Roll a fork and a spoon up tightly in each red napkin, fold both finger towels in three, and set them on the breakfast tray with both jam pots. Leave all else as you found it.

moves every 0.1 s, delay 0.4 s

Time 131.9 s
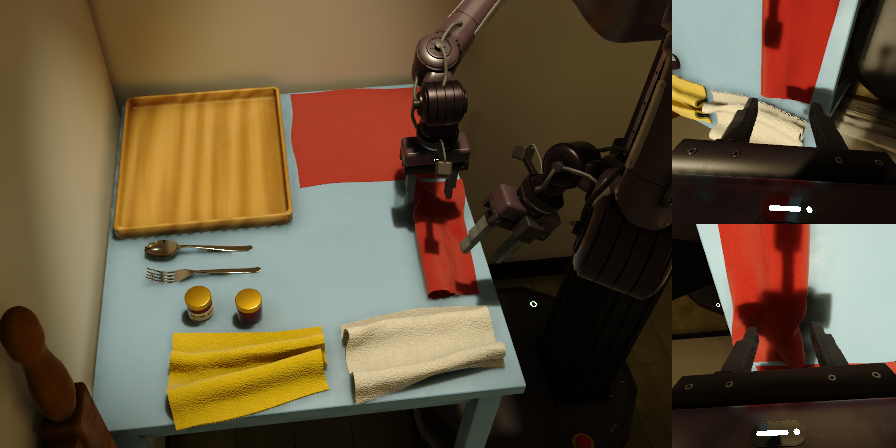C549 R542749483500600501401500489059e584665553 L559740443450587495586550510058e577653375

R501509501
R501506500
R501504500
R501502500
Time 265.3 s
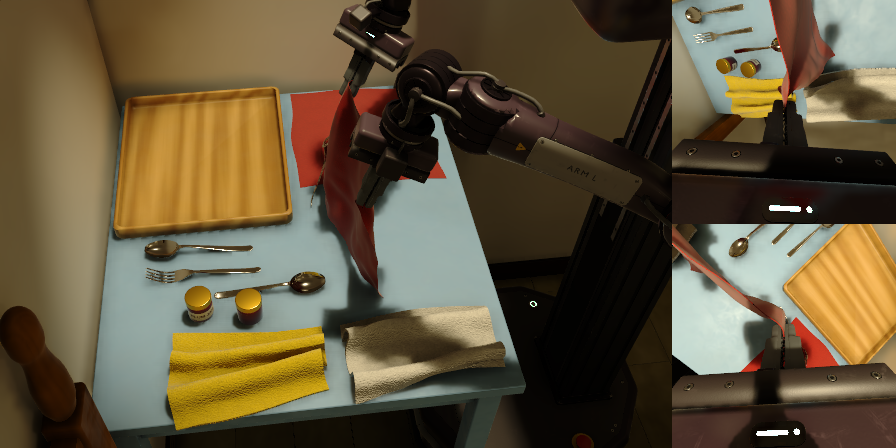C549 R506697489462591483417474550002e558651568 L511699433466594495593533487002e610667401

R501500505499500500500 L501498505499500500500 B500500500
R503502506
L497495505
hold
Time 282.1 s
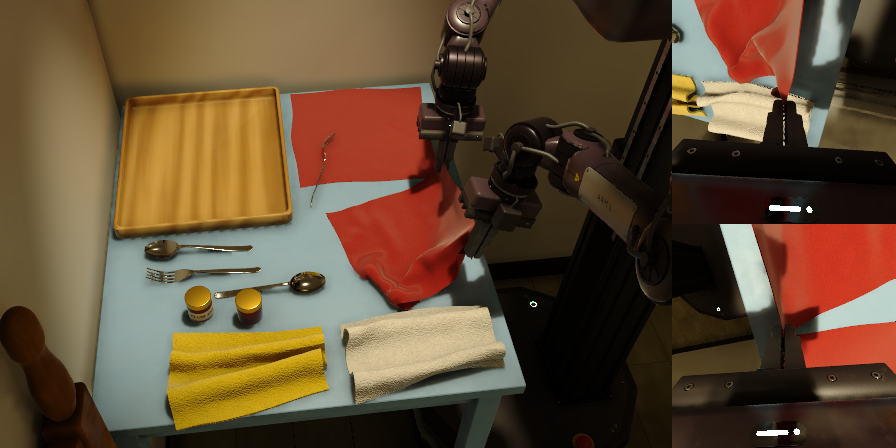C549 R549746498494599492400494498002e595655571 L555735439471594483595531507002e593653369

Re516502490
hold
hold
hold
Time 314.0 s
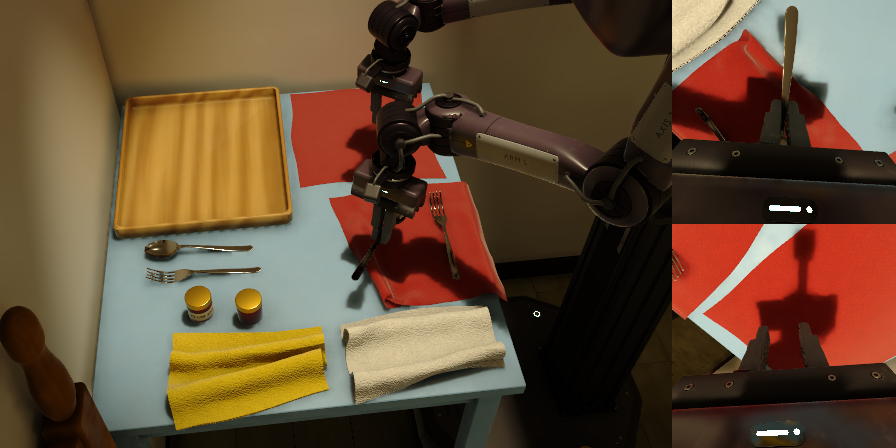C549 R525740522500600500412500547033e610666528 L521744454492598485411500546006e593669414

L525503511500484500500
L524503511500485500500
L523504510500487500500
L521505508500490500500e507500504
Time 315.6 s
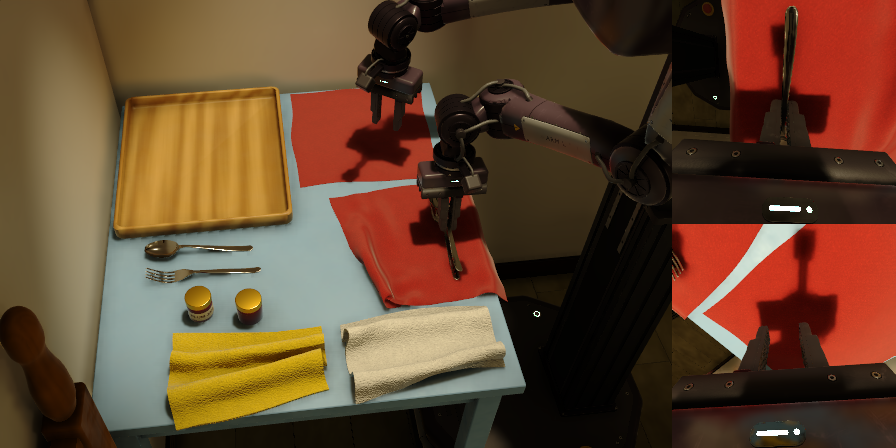C549 R525740522500600500412500547033e610666528 L550753468502598483401500489006e604668422

L499500500
R500499499
hold
hold
hold
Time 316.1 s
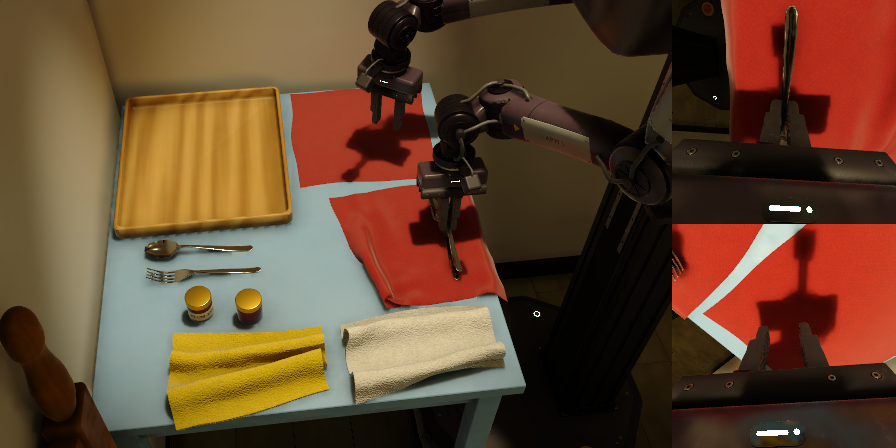C549 R525740522500600500412500547033e610666528 L550753468502598483401500489006e604668422

L501501499
L501502499
L502503499
L502504499e500500499
L501504499e499500497
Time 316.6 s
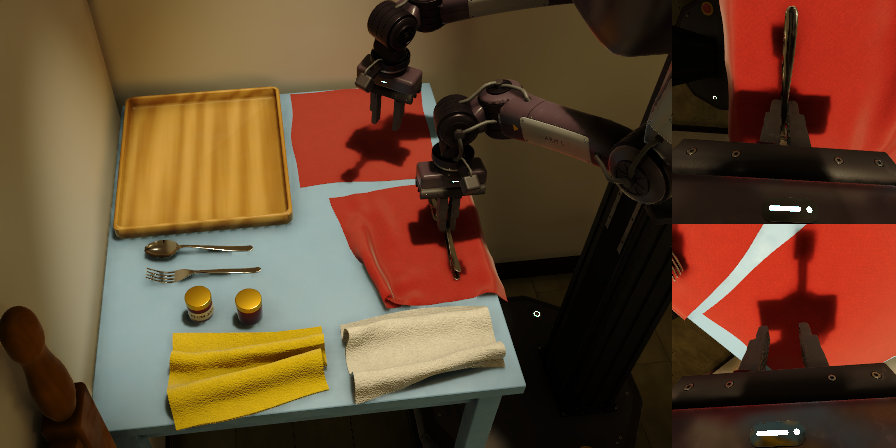C549 R525740522500600500412500547033e610666528 L550754468502598483401500489006e603668423

L501503499e498500497
hold
hold
hold
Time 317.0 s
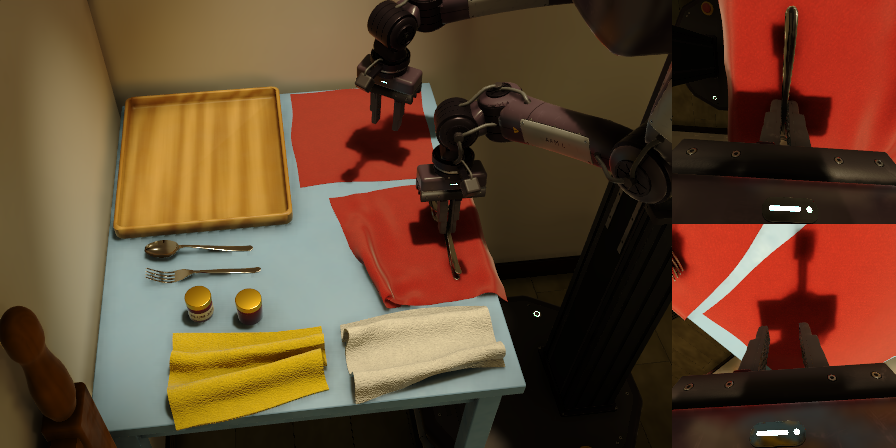C549 R525740522500600500412500547033e610666528 L550755468502598483401500489006e604668423

L501500499500500500518
hold
hold
hold
hold
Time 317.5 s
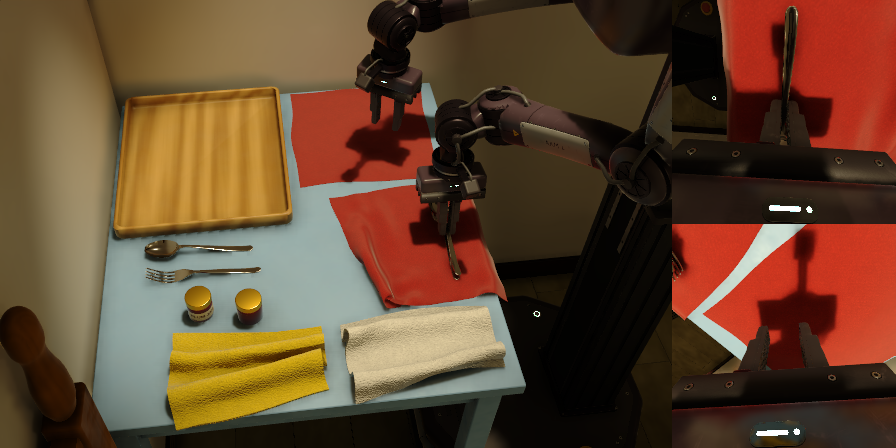C549 R525740522500600500412500547033e609666528 L550756468502598483401500489006e603668422

hold
hold
hold
hold
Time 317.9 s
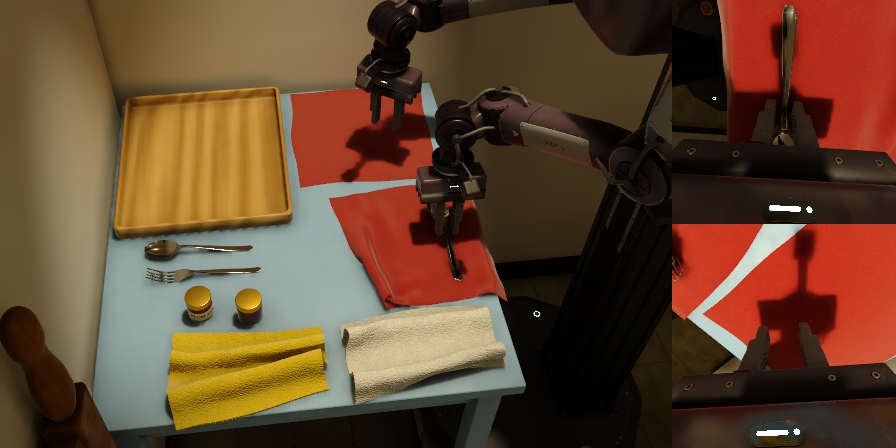C549 R525740522500600500412500547033e609666528 L550756468502598483401500489018e603668422

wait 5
L501496500
L501491501
L501487502
L501485501
L501484499500502500500
L501485498501504500500
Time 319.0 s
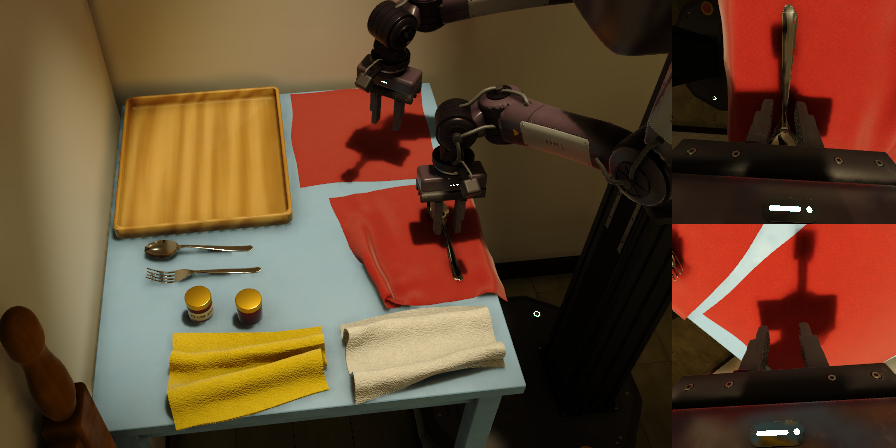C549 R525740522500600500412500547033e609666528 L550755469502598483401500489024e603668422

L501486496502507500500
L501487495502511500500
L502488492503515500500
L502490491503517500500
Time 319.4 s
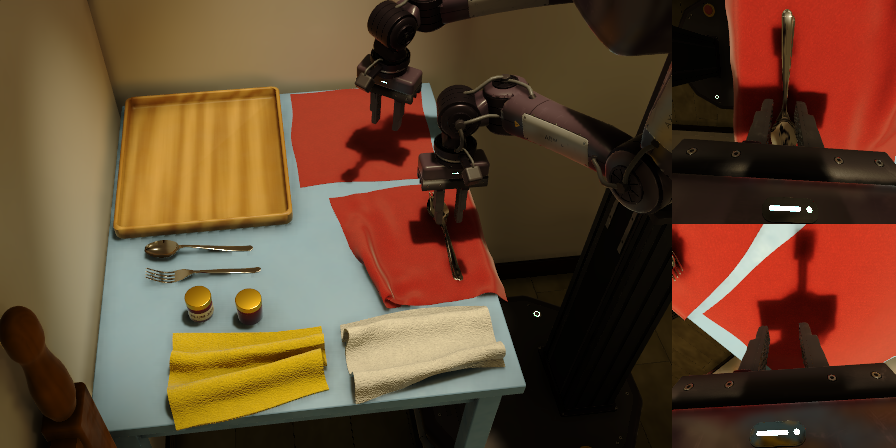C549 R525740522500600500412500547033e609666528 L550749469502598483401500490024e601669419

L502493492503515500500
L502495494502511500500
L502497496501506500500
hold
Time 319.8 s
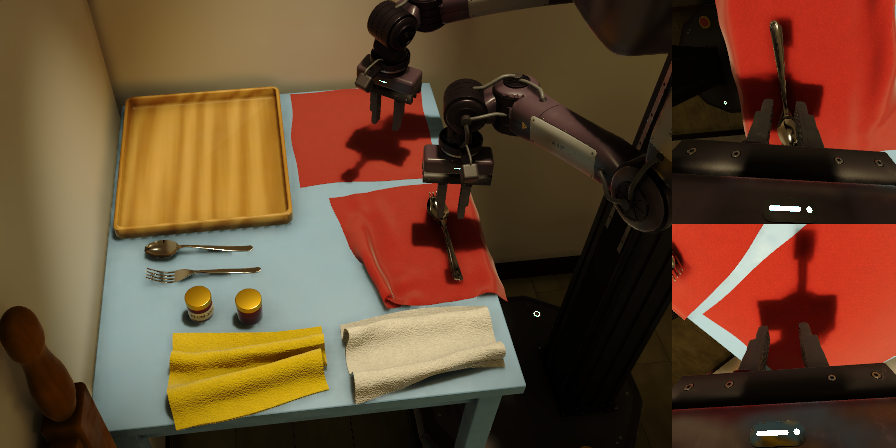C549 R525740522500600500412500547033e609666528 L550743467499599487400500509024e602669411

hold
hold
R503499496500499500500 L500499498501503499500
R506499493500498500503 L500499496502507499500
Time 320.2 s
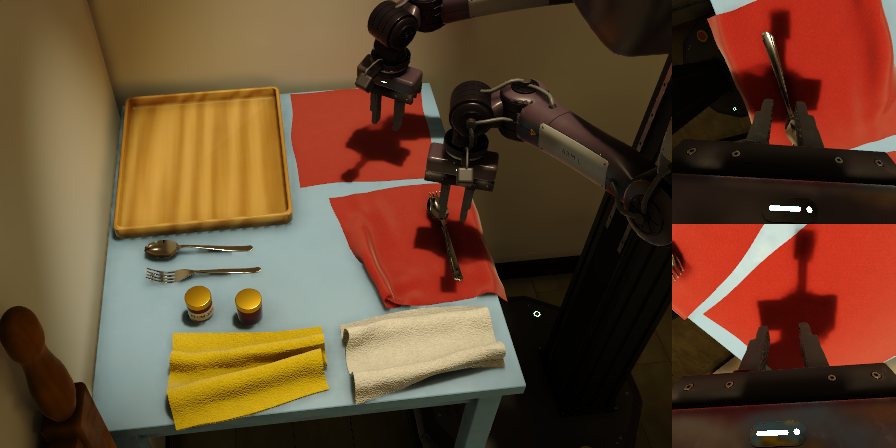C549 R525740522500600500412500547033e609666528 L551741465497599490403500523024e604669406

R508500490500496500500 L500499495502511499500
R510500487500495500500 L500498494503514499500
R510499486500495500500 L500498494503516498500
R510499486500494501500 L501499494502516498503
R511499487500494501500 L501499494502516499500
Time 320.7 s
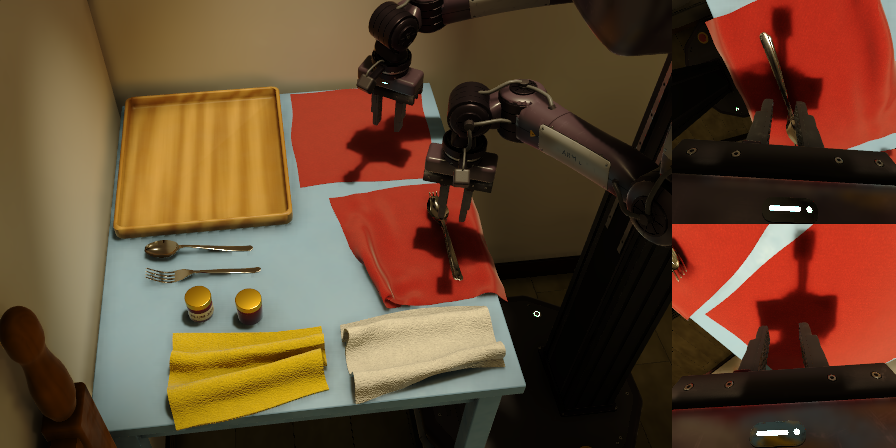C549 R526740521500600500411501546033e610666528 L550741464498600491404500528024e606669405

R511499488500495500500 L500499493502516499500
R511500488500495500500 L501498494502516499500
R511500488500494500500 L501498494501516499500
R511500489500494500500 L501499494501516500500
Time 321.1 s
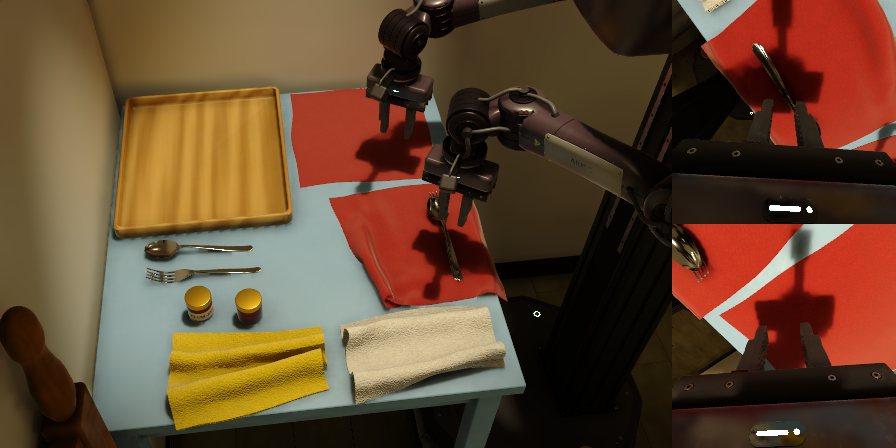C549 R530740515500600500408500539036e613664532 L550741462499600495413501549024e610669403

R511501489500495501500e505496511 L501500494501516500500
R511502489500495502500 L501500494501516499500
R512502489500494503500 L502499495501516499503
R512502490500494503500 L502499495501516500500
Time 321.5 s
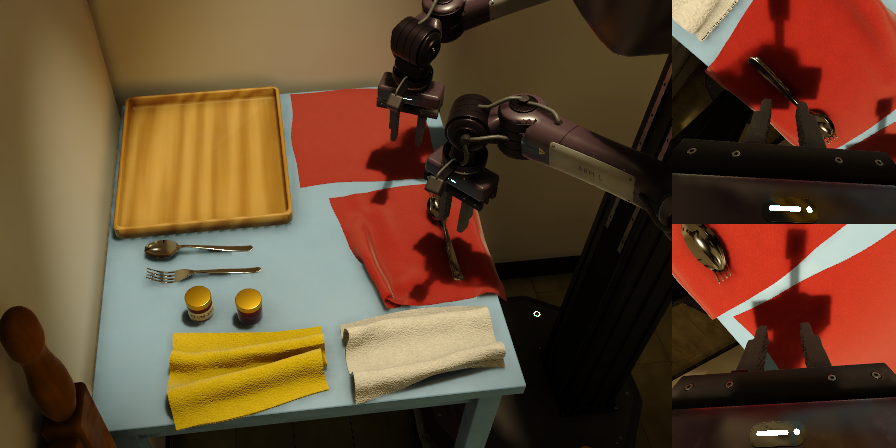C549 R534740511500600500405500532036e615663536 L550740459499600498426501567027e613668401

R512503490500495503500 L501499495500516500500
R511504490499495504500 L501499494500515500500
R511504490499495505500 L501500494501515500500
R511503491500495505500 L502500495501516500500
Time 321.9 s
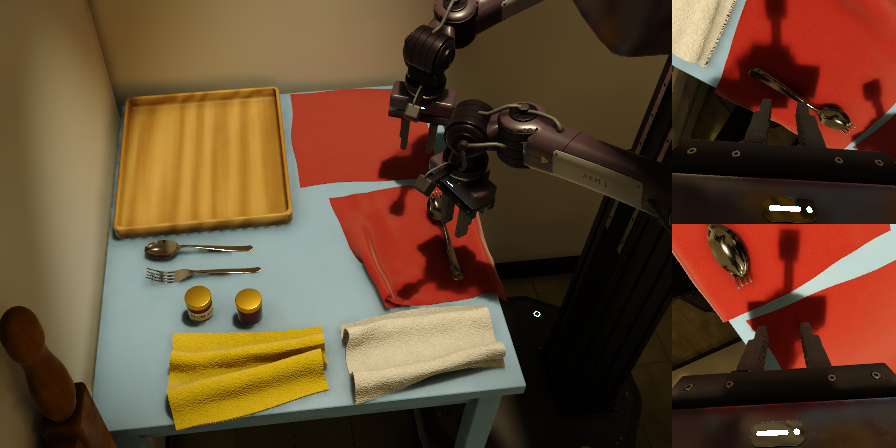C549 R539741506497600500403497523036e616660544 L550740457500600499447501585027e616668399

R511503491500495504500 L502500495500516501500
R511503491500495504500 L502500495500516502500
R510503492500496505500 L502500494500516502503
R510503494500496505500 L504500494499516502500
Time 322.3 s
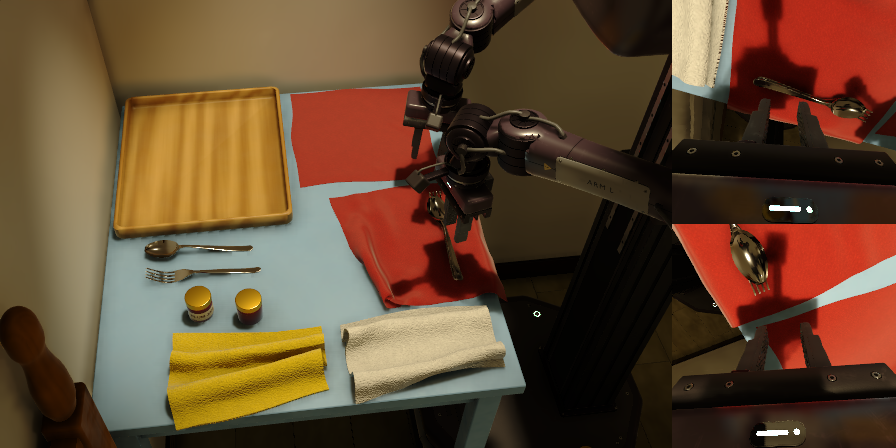C549 R543743502492600499402493516036e613656555 L550740455500600500466500594030e618667398

R510503494499497504500 L504500494499516502500
R510502494500497504500 L504501495499516502500
R509502495500497505500 L505501495499517503500
R509502495500497505500 L505501495499517504500
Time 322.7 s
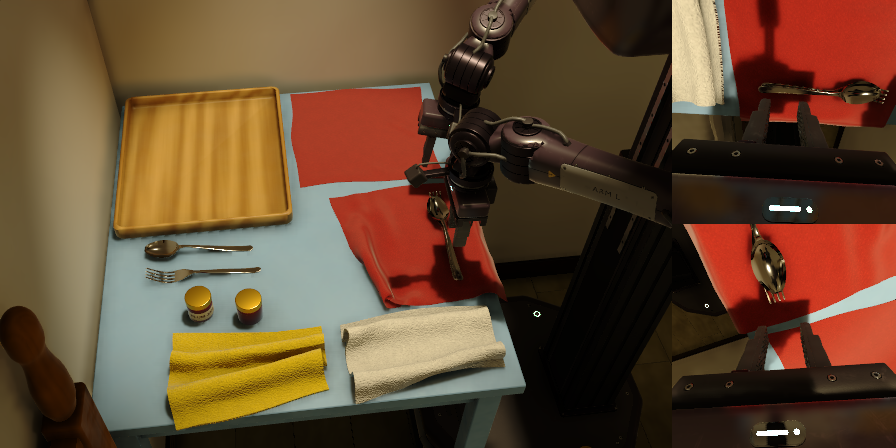C549 R547744498486599499401486508036e606653564 L551740453498600500490500600030e618666394

R509501495500497505500 L505501495498516504500
R508501495500497506500 L505501495498515504500
R509501495500497506500 L505501496498516504500
R509501495501498506500 L505501497498516504503
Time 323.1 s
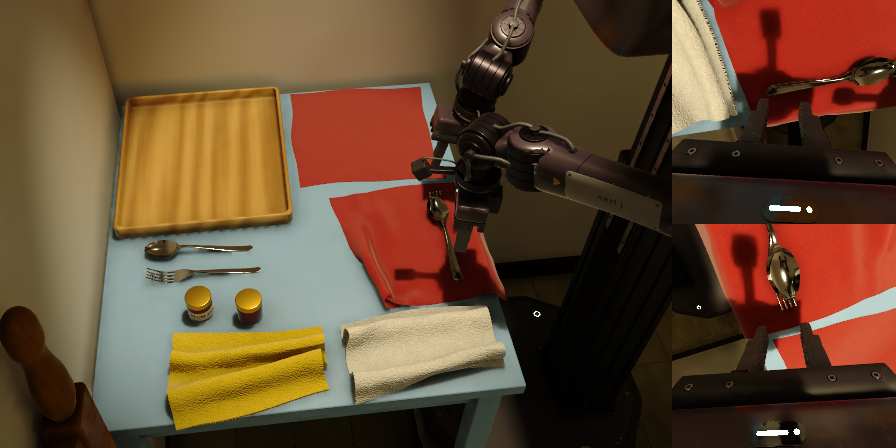C549 R551746496478598497402479503036e601651568 L552741450494600499519502598033e618665388

R508501496501498506500 L506501498498515504500
R508501495500498506500 L506502498497515504500
R508501496500498506500 L506502498497515504500
R508501496500498506500 L506502499497514504500
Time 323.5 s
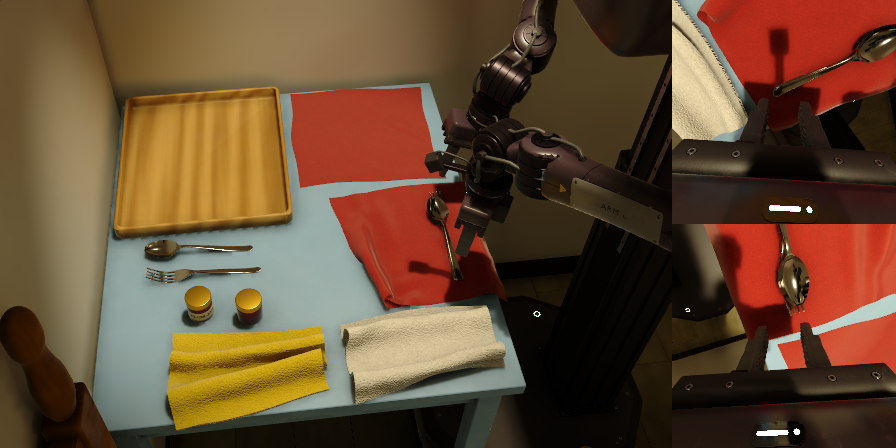C549 R555747494471596496404471499036e597651569 L554741448488599498542507591033e613663380

R507501497501497506500 L506501501497514504500e476494489
R508501497501498506500 L506501501496514504500e472494491
R507501497500498506500 L507502501495514504500
R507502498500498506500 L508503501494515505500
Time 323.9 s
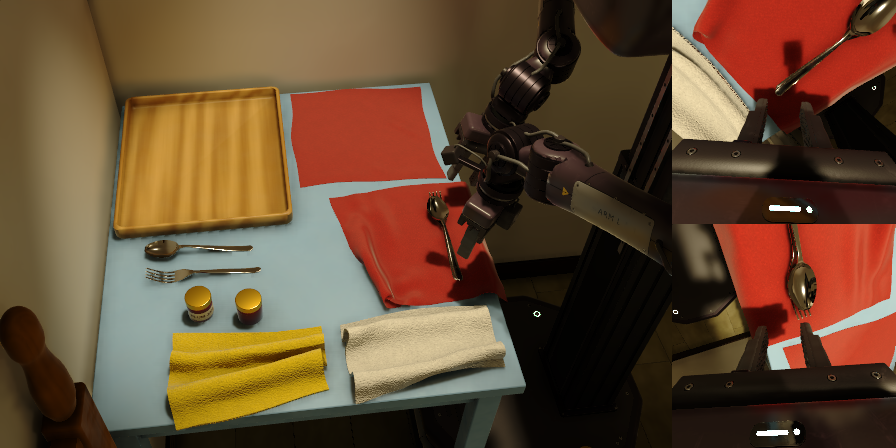C549 R558747492462593496407462496036e597653567 L556742448481598498561513578036e605660372

R507502498500499506500e501504493 L508502502495515505500
R505501499500500504500 L505501501497509503500e487499503
R501500500500500502500 Le508504504
Le518507504
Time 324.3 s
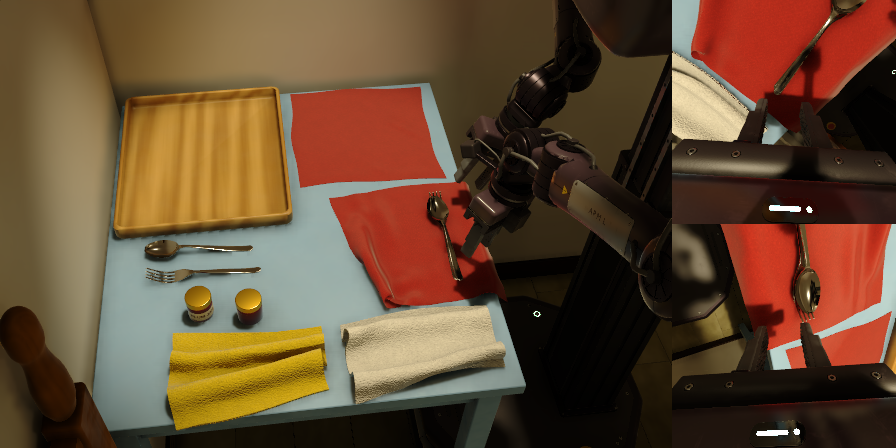C549 R561748491455589495411454492036e598655564 L559743448475597496575522562036e593657369

Le519507505
R502500500 L502500500499501501500e515506506
R503501500500500502500 L504501501497507504500e495503508
R505502499500499505500 L508503503494512507500
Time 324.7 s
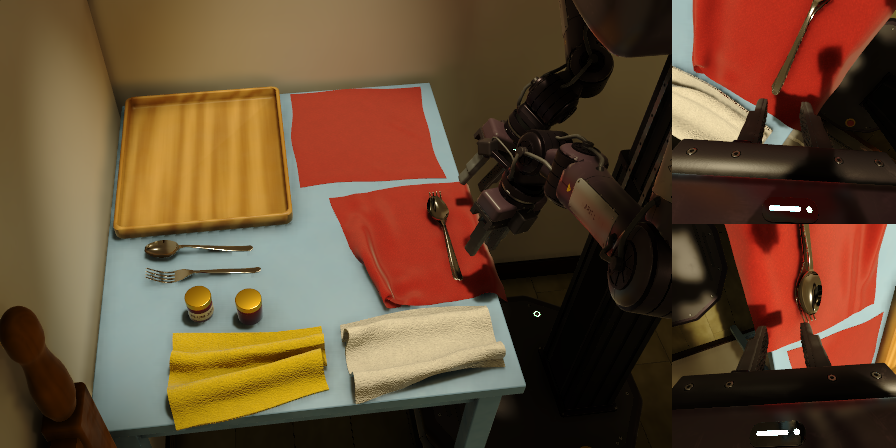C549 R562748490449586494414449491036e598656562 L560744448469595495582529550036e587657369

R506503499500499506500 L509505503493514508500
R506504500500499506500 L509505502493514508500
R506505500500500506500 L510506502493513508500
R507507500499500506500 L511507502493512509500
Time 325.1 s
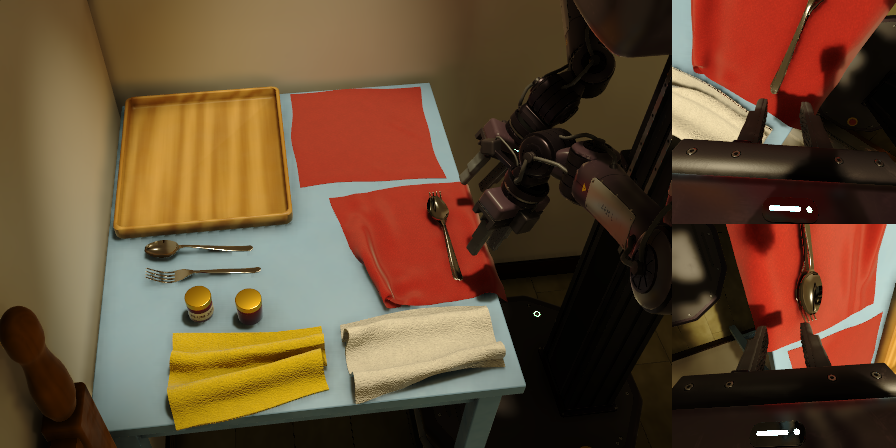C549 R563749490449586494415449491036e599656562 L561744448469595495583530548036e592659372

R507510501499500506500 L512508502494510510500e483506538
R506513501499500506500 L512510502495507511500e493509540
R505515500499500506500 L512516502496505512500e511513538
R505515500500500506500 L511522502497502512500e530516531
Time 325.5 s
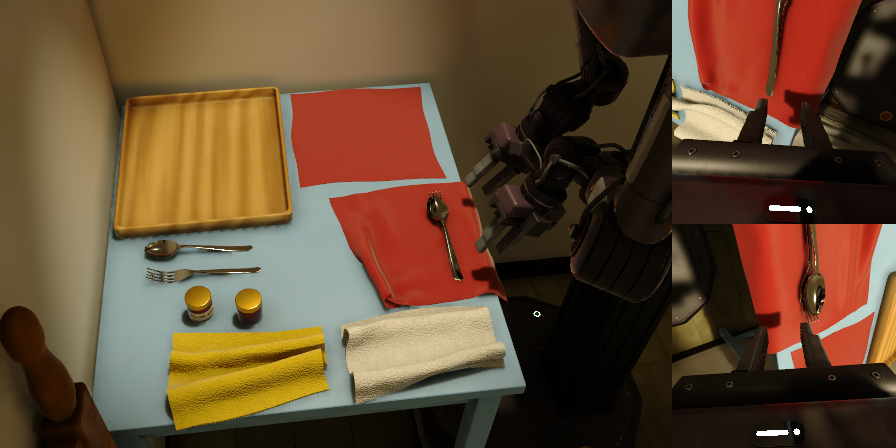C549 R565751490441580493420440491036e601658559 L565746450455589493586545524036e577660380

R504512500500500505500 L510523501498500511500e539515523
R503508500499500503500 L509521500499500509500
R502504500 L505513500500500505500
R501502500500500500500
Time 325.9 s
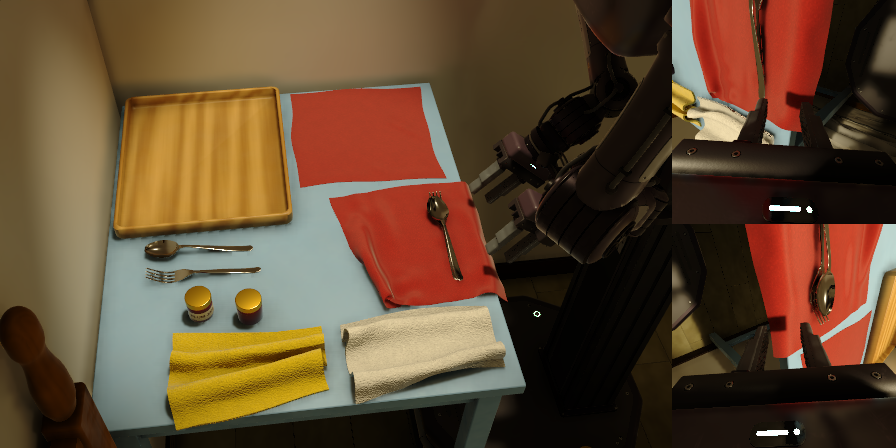C549 R567756490434574492426433492036e604660553 L570752451440580493579561509036e575664397

L500500499500500500500
L500500499
hold
hold
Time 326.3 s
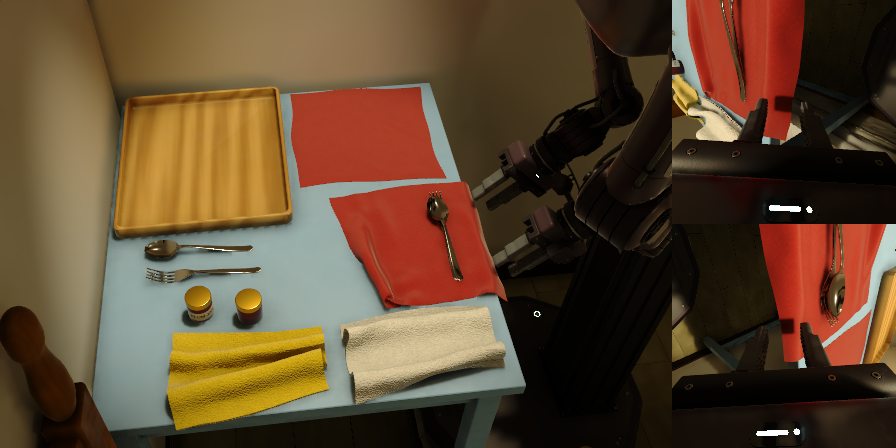C549 R569760490430571491430429492036e605662549 L573760451430571492570571508036e588668404

hold
R500500500
hold
hold
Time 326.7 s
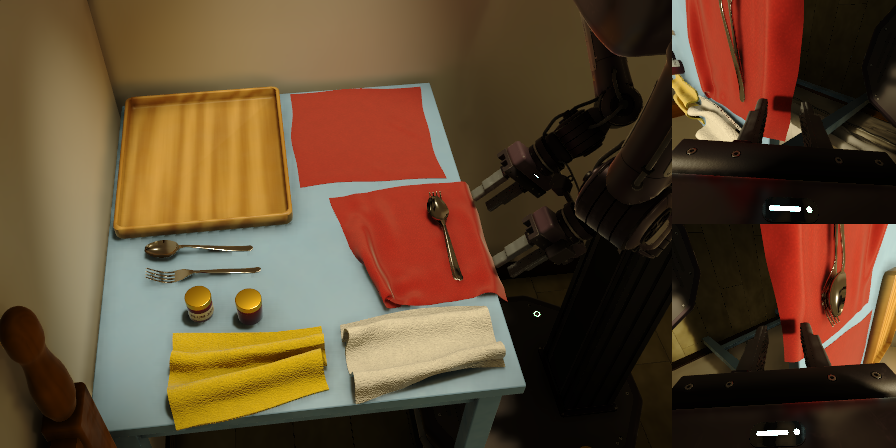C549 R569760490430571491430429492036e606662549 L573760451430571492570571508036e588668405

R500500500
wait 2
R500500500500500500504 L499501500500500500506
R499501500500500500508 L498502499500500500514e505501498
R498502499 L498503499e507501497
R498502499500500500510 L499504499500500500518e506501498
